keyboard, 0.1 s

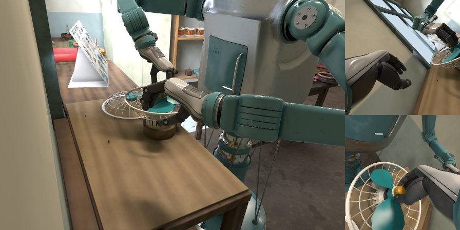R -18 279 705, -1 100 1, 77 1 -64, 23, tips 15 27 124, 22 65 126, 4 65 125. L -21 234 459, -59 72 38, 61 70 -39, 28, tips 15 -25 125, 21 -68 125, 4 -69 125. Base. Camera 440, 3 46 89, 100 -6 0

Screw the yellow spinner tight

R> a1 e7 x15
